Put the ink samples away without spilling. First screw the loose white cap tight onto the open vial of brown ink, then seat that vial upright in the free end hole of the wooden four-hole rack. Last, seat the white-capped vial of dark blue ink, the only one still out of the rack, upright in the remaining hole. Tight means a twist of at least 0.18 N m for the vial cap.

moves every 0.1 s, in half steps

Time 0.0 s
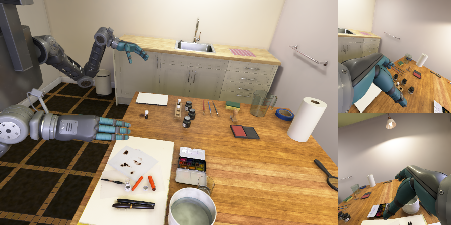C533 R468593363556554563583464457096t515488623i521606624m504606625r487607622e353633318 L468595522561560449432507427096t515512623i521394624m504394625r487393622e376643553

hold
B500496501
B500486502
B500472504
B500459507
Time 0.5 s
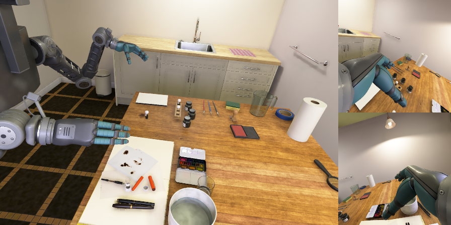C533 R468593357555554563583464457096t515488623i521606624m504606625r487607622e353633313 L466594516561560449433507427096t515512623i521394624m504394625r487393622e375643548

B500448509
B499440510
B498436510
B498436510
B499439510
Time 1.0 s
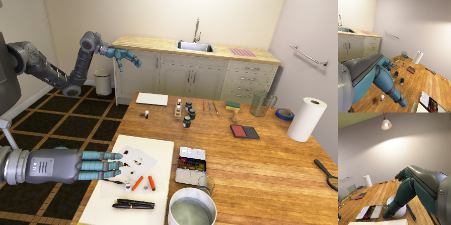C533 R468593330553554565585464461096t515488623i521606624m504606625r487607622e355633283 L461595488563560451435507424096t515512623i521394624m504394625r487393622e368643519

B498445509
B497454508
B498465506
B499479503
hold
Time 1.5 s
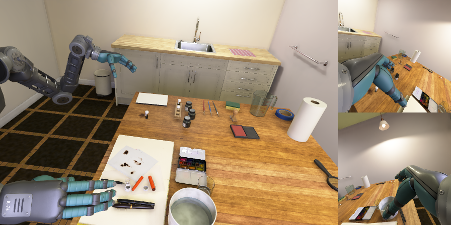C533 R468593313552554566586464463096t515488623i521606624m504606625r487607622e356633262 L457595471564560453437507423096t515512623i521394624m504394625r487393622e364643498

hold
hold
hold
hold
hold
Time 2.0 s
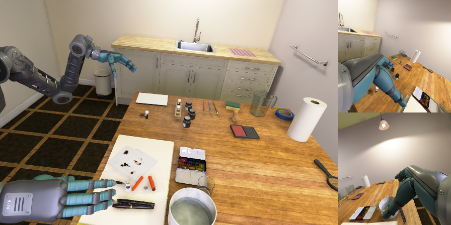C533 R468593314552554566586464462096t515488623i521606624m504606625r487607622e356633262 L457595472564560453437507423096t515512623i521394624m504394625r487393622e364643498

hold
hold
Ri499500500m500490500r500497501
Ri497500500m500466493r500476499
Ri495500500m501445471r501442481
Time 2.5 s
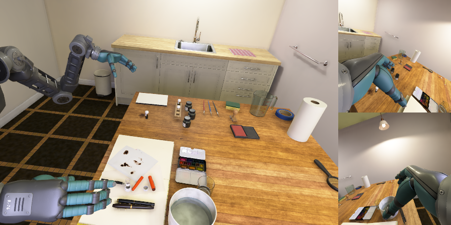C533 R468593314552554566586464462090t515488623i519606624m504582622r487590622e356633262 L457595472564560453437507423096t515512623i521394624m504394625r487393622e364643498

Ri495500500m502452457r502441455
Rm501474462r503463450
hold
Rm501498493
Rm501500495r500500494
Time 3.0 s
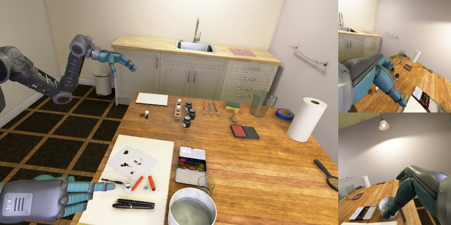C533 R468593314552554566586464462072t515488623i515605624m506543578r490539570e356633262 L457595472564560453437507423096t515512623i521394624m504394625r487393622e364643498

Rr500501496
hold
Lr500502500
Li501500500m501500500r500520501
Li502500500r501551487
Li502500500m502500500r502562457
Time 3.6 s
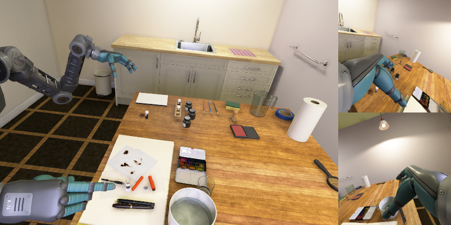C533 R468593314552554566586464462072t515488623i515605624m507544575r490540566e356633262 L457595472564560453437507423096t515512623i522395624m504394625r487407623e364643498

Lr502541448
Lr502515463
Lr501502487
Lr500500494
Lr500499496
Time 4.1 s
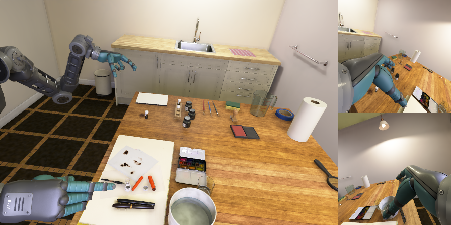C533 R468593314552554566586464462072t515488623i515605624m507544575r490540566e356633262 L457595472564560453437507423096t515512623i523394624m506394625r490461569e364643498

hold
R501502504t500509502i500485502 L501502497t500491501i500512501m500509500
R504510511499504503500t500512502i500483502 L502506493498502501500t500488501i500515501m500512500
R508520523498508507500t500513501i500485501 L503512484494504502500t500487501i501513500m500512500
R515532537498512511500t500510500i500489500 L505518473491506503500t500488500i501511500m500512500
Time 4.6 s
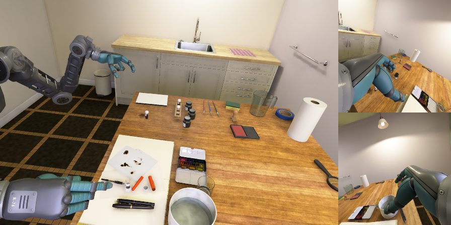C533 R469595316552556564585466460052t515499625i515589626m507544575r490540566e358634263 L458596471563560451436505423078t515501624i523409625m506405625r490460566e364644497

R523544551495516517500t500509500i500489500 L506526464489508504500t500487500i500512500m500512500
R527556565494520519500t500510500i500489500e560522542 L508532457486510503500t500488500i500512500m500512500
R530562572495522521500t500510500i500489500e568528559 L510536450484512504500t500488500i500512500m500512500
R531566576495524521500t500509500i500494500e569526569 L509538448485512505500t500490500i500510500m500512500
R530562577495522521500t500509500i500496500e571496545 L510536450485512505500t500491500i500505500m500507500
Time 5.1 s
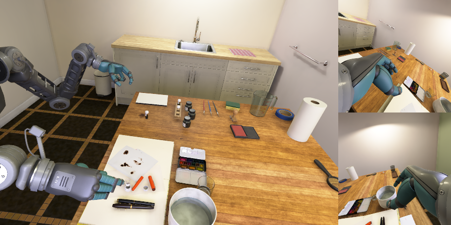C533 R476610332552567553582479447029t515514625i515573626m507544575r490540566e373639274 L459604458556555438429493430042t515483624i524427625m506424625r490460566e363648491

R526556572495518521500t500499499i500496499e574442493 L509534454487512505500t500498500i500503500m500505500
R523554560494518519500t500500499i500499500e576410469 L508530457486510503500t500497500m500503500
R527558556494520519500t500506499i500494499m500500499e581412490 L509532454486510503500t500496499i500503499m500503499
R529566568495522521500t501522496i502482495m500500497r500500498e587436528 L508536452485512505500t500499500i500501500m500501500
R531566576495522523500t500505500i500502500m499500500r500499500e585458561 L510538450485512505500t500494499i500503499m500503499r500500499
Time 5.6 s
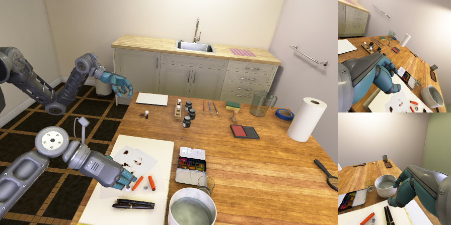C533 R483626350548578540573489433015t515524623i516564624m507544573r490541566e393622275 L461613446547549427423482439031t515476624i524431625m506430625r490460566e361653484

R532566578494522524500e578474581 L510536450485512505500t500501500i500499500m500500501r500500499
R530568577494522524500m500500502r500500501e572470587 L509538448483512506500t500500501r500501500
R529568575494520524500t500496501e567460586 L510538450482512504500t500502501i500498501r500500501
R527566563494518519500e555458576 L511538447484512504500
R520568550497514514500e540466564 L511540447485512505500
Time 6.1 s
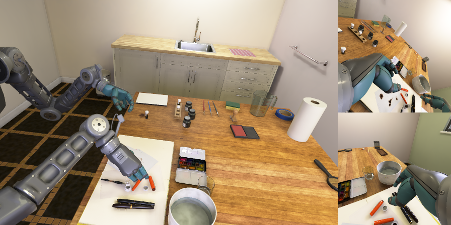C533 R491643368538589527560498420021t515522624i515572625m506544575r490540566e411613297 L463622431537539416418471451031t515476625i524430626m506430626r490460566e359657476

R512568534497510510500e524474544 L509538448485512505500
R507568519498506507500e516478528 L509538448484512504500
R502564506e508486512 L510536450484512504500
R500556500e506488504 L508532457487510505500
R500542500e503492501 L506522468491508503500
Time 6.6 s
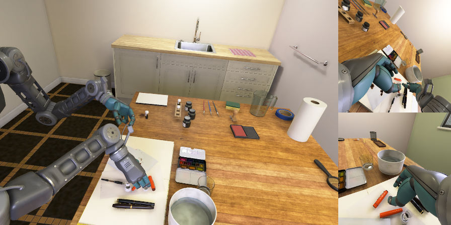C533 R492660373535591523556500417021t515521624i515572625m506544575r490540566e416608304 L465631418526529408415461464031t515476625i524430626m506430626r490460567e357659469

R500530500e503492503 L503514480494504502500
R499516503e503494501 L503508490496502501500
L501504496
R500500500
hold
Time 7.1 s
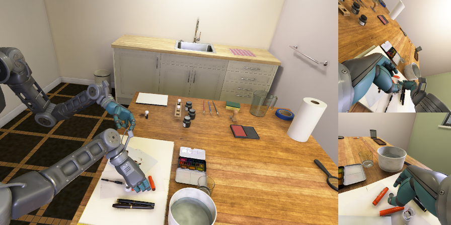C533 R493664373535591524556500417021t515521624i515572625m506544575r490540566e416607304 L466633415524526406415459467031t515476625i524430626m506430626r490460567e357660468

Rt500503500i500498500
R500502500t500506499i500496499m500500499
R501504502t500502500i500499500
R501508502t500506499i500495499
R501510502t501512497i501488497m500500497r500500497e501496504
R501512502t500499500i500500501m500500501r499500500e504492505
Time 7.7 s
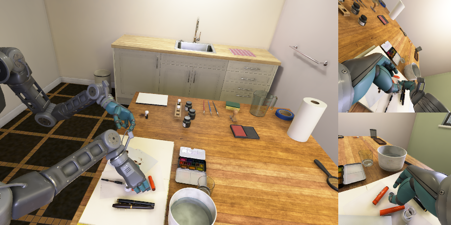C533 R493665373535591524556500417009t515530623i516565624m507544573r490540565e416607305 L466633415524526406415459467031t515476625i524430626m506430626r490460567e357660468

R501512502i499504501r500500501e504490505
R501512502t499492502m500500502e505492507
R501510502
R502512499
R499514498
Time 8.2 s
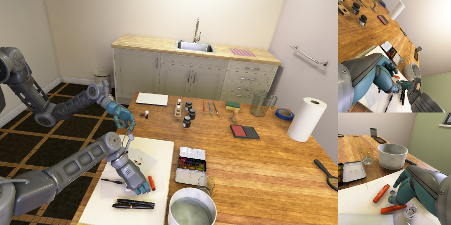C533 R493668373535591524556500417017t515524625i515569625m507544574r490540566e417606306 L466633415524526406415459467031t515476625i524430626m506430626r490460567e357660468

R499512498
R500510500
R500508500
R500506500
hold
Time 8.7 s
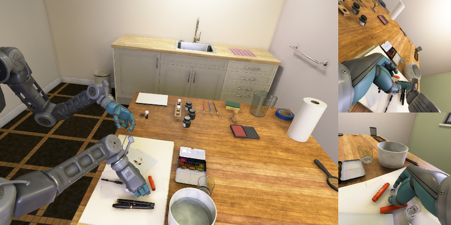C533 R493671373535591524556500417017t515524625i515569625m507544574r490540566e417607306 L466633415524526406415459467031t515476625i524430626m506430626r490460567e357660468

hold
R500500500
hold
hold
hold
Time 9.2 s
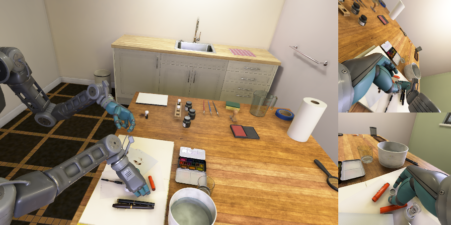C533 R493671373535591524556500417017t515524625i515569625m507544574r490540566e417607306 L466633415524526406415459467031t515476625i524430626m506430626r490460567e357660468

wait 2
R501500502t500507500i500496501
hold
Rt500506500i500495500
Rt500505500i501492500
Rt500505500i501493500
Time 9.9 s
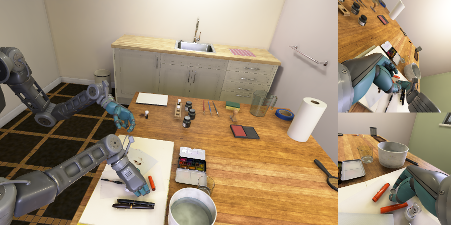C533 R493671373535591524556500417008t515531625i515565626m507544574r490540566e417607306 L466633415524526406415459467031t515476625i524430626m506430626r490460567e357660468

Rt500503499i500495499
Rt501508498i501492497m500500499r500500498
Rt501512496i502488495m500500497r500500497
Rt501510497i502491497r500500497
Rt501506498i501495498m500500497r500500497
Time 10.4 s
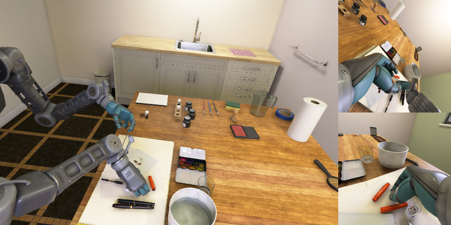C533 R493671373535591524556500417006t515531625i515561625m507544572r490540564e417607306 L466633415524526406415459467031t515476625i524430626m506430626r490460567e357660468

Rm500500497r500500497
Rm500500497r500500497
Rm500500497r500501498
R500496500
R500488500 L499500498
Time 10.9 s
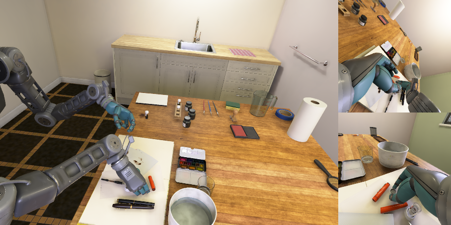C533 R493671373535591524556500417007t515531624i516562625m507544568r490541560e417607306 L466633415524526406415459467031t515476625i524430626m506430626r490460567e357660468

R500474500 L501502496
R500460500 L502502493
R500450500503502503500 L502502493
R498448501508504506500 L501502491
R496454501512504509500 L501504491
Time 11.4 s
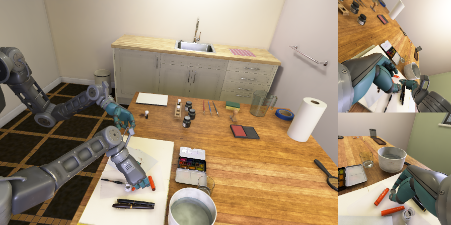C533 R493660374534591526555503417007t515531624i516562625m507544567r490541560e418603304 L466634413524526406415459467031t515476625i524430626m506430626r490460567e357660467

R493466505517506513500 L500504489
R491476505523508517500 L501502491
R489484506526510520500 L501502491
R487488507529510522500 L502504489
R487490507530510523500 L502504489
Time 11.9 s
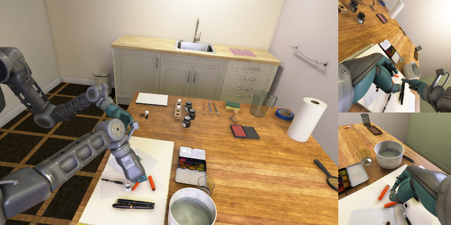C533 R490654376523588542547528416007t515531624i516562625m507544567r490541560e417602301 L466634411524526406415459467031t515476625i524430626m506430626r490460567e358660465

R489490504530512523500 L500502489
R489490506529512522500 L501502491
R487490507529510522500 L501504491
R487490507529510522500 L500504489
R489490506529510522500 L500502489
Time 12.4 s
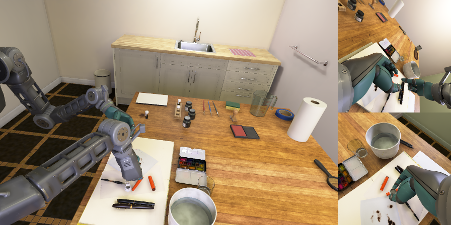C533 R486651378512578561532555423007t515531624i516562625m507544567r490541560e415605297 L466635408524526406415459467031t515476625i524430626m506430626r490460567e358661464

R487490507529510522500 L500502489
R487490507529510522500 L501504491
R486492507529512522500 L503504490e503498509
R486492507529512522500 L503504490e505496520
R486492507530510523500 L501502491e505494520
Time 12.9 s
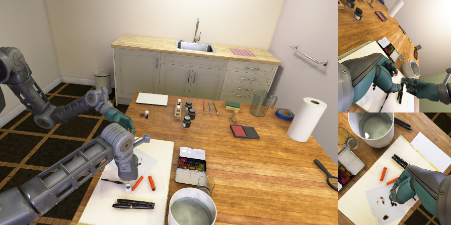C533 R482648381505560580510580440007t515531624i516562625m507544567r490541560e412609294 L467636405523526406415459467031t515476625i524430626m506430626r490460567e359660465

R487492507530510523500 L500502489e502496512
R487492507529510522500 L500504489
R486492507529510522500 L500504489
R486492507529510522500 L500504489
R486494507529510522500 L500502489
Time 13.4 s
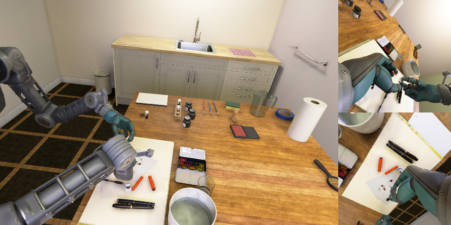C533 R478645383503537593488592464007t515531624i516562625m507544567r490541560e409615292 L467637403524526406415459467031t515476625i524430626m506430626r490460567e359660466

R484492510529510522500 L501504491
R484492510529512522500 L501504491
R484492510529512522500 L501504491
R484494508529510522500 L502502489
R484492508529510522500 L502502489
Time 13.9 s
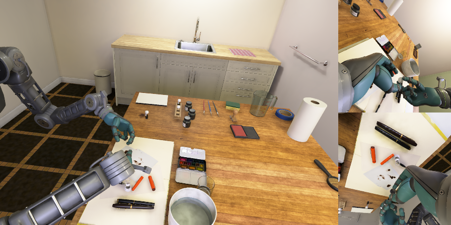C533 R475642386508513599467594490007t515531624i516562625m507544567r490541560e404622290 L467638400523526406415459467031t515476625i524430626m506430626r490460567e359660464

R486492509526510520500 L501502491
R486494509524508519500 L500502494
R490496508520506514500 L500502494
R493496505514504510500 L501502496
R496498501508504506500 L501502496
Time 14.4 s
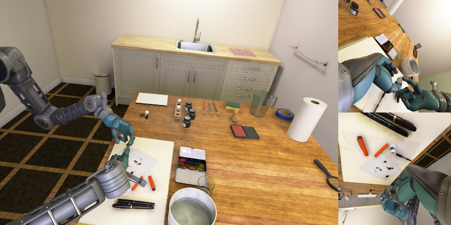C533 R472640388514495599454588511007t515531624i516562625m507544567r490541560e400628290 L467638398524526406415459467031t515476625i524430626m506430626r490460567e360660463

R498500501
hold
hold
L503502497t500497499i500502499m500502499
L508504493t500498500i500502500
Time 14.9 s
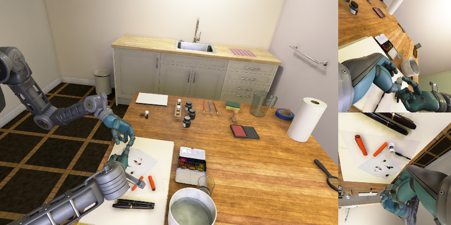C533 R472640388515494599453587513007t515531624i516562625m507544567r490541560e399628289 L468639398524526406415459467030t515476625i524431625m506430626r490460567e360660462

L510506486t500498500e511498500
L511508483e513496508
L508508482e514496510
L506506481e511496507
L505504483e509496501
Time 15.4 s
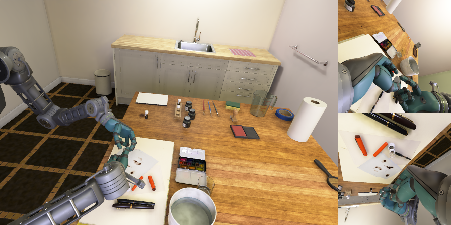C533 R472640388515494599453587513007t515531624i516562625m507544567r490541560e399628289 L470640393523526406415459467027t515474625i524432626m506432625r490460567e363660463

L504504488
hold
hold
hold
Lt500495500i500506500m500504501
hold
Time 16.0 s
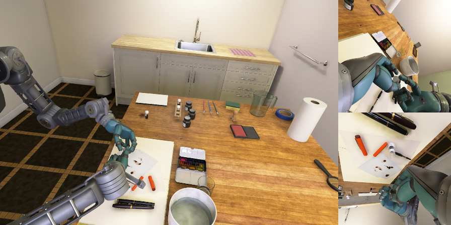C533 R472640388515494599453587513007t515531624i516562625m507544567r490541560e399628289 L470641392524526406415459467025t515473625i524433626m506433625r490460567e363659463

Lt500495500i500506500m500505500
Lt500495500i500506500m500506500
Lt500495500i500506500m500506500
Lt500500499i500501500m500506500
Lt500494498i499504498m500502498r500500499
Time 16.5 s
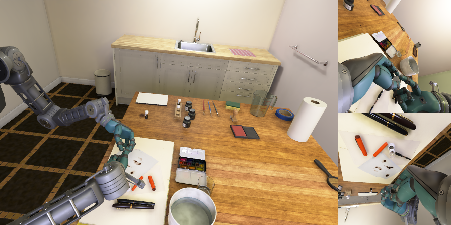C533 R472640388515494599453587513007t515531624i516562625m507544567r490541560e399628289 L470641392524526406415459467014t515469625i524440626m506440627r490460566e363659463

Lt501488496i498506497m500504497r500500497
hold
Lr500500497
Lr500500497
Lt501489497r500500497
Lr500500497
Lt501488497r500500497
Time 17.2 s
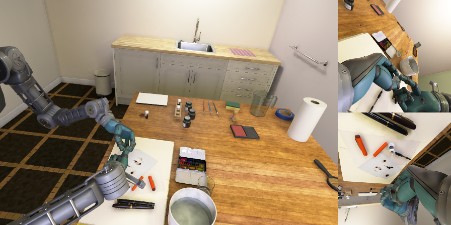C533 R472640388515494599453587513007t515531624i516562625m507544567r490541560e399628289 L470641392523526406415459467013t515468624i524440625m506439625r490460560e363659463

Li499507498m500505498
Rt501503499i500497499 Lr500499497
Rt499500500i500499500 Lt501488496
Rt500498500i500502500 Lt501487496
Rt500496500i500504500 Lm500506497r500499499
Rt500489500i500511500m500500502r500500502
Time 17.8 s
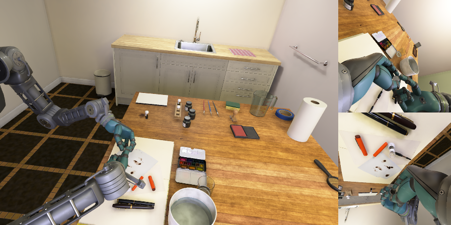C533 R472640388515494599453587513010t515529624i516565625m507544567r490541560e399628289 L470641392523526406415459467012t515467624i524440626m506439625r490458556e363659463

Rr500499504
Rr500499505 Lt501486496i499508498r500499499
Rm499500505
Rr500500502
Rr500500501
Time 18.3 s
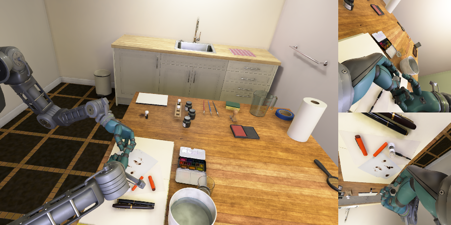C533 R472640388515494599453587513025t514519624i515574625m506544573r490540565e399628289 L470641392523526406415459467012t515467624i525441626m506439625r490457555e363659463

Rr500500501
hold
R501502496
R503504486 L499498503
R508504468 L498498505
R513502448 L497498510503500501500
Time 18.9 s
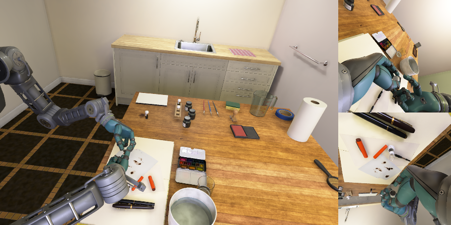C533 R472641385515494599453587513025t514519624i516575625m506544574r490540566e398628288 L470640392524526406415459467012t515467624i525441626m506439625r490457555e363659463

R517500430499500498500e491496480 L497496510504500501500
R520496419499500496500 L499494509509500501500
R517494422499498490500 L499494504514500503500
R511494436496498484500 L502494499518500504500
R503498456494498477500 L502492495523502505500
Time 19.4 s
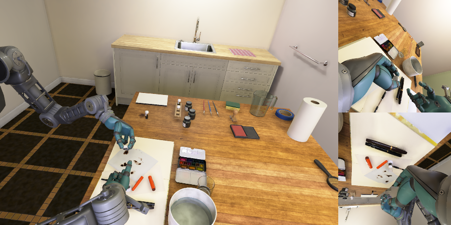C533 R476640366514494599459590511025t514519624i516575625m506544574r490540566e395626281 L470640394523535409415461463012t515467624i525441626m506439625r490457555e366658465

R494504472491498469500 L501494496525502506500
R489506483492498465500 L502492495525502506500
R487506488491498463500 L502492493525502506500
R489506487491498463500 L502492493525502506500
R489506487490498461500 L502494493525502506500t502486495i498508497
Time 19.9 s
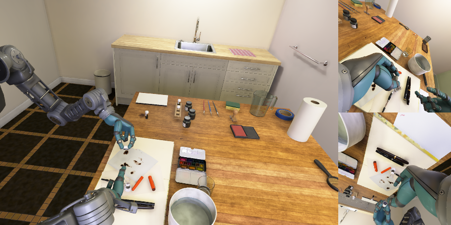C533 R474641361511498599488599503025t514519624i516575625m506544574r490540566e389626274 L470638393519556419417466457012t515467624i525441626m506439625r490457555e377654464

R487508488491498463500 L503496490525502506500
R487506488491498463500 L502496489527502505500
R489506487491498463500 L502498487527502505500
R489506487491498463500 L501500485525500506500
R487506488491498463500 L501504480525500506500
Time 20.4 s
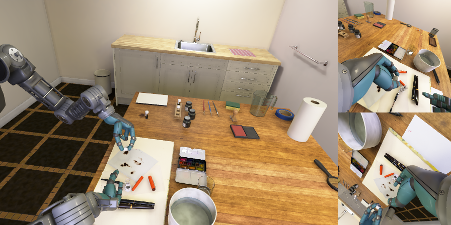C533 R471643358509503599522597495025t514519624i516575625m506544574r490540566e380626267 L470639391515574435417473450012t515467624i525441626m506439625r490457555e388649461

R486506486491498463500 L500504477525502504500e543474489
R486508486491496463500 L501506474525502504500e546464498
R489508487491496463500 L503508478525502506500e545462496
R490506489491498463500 L502506476525502506500e542462487
R487506488491498463500 L499508475525502506500e544462486
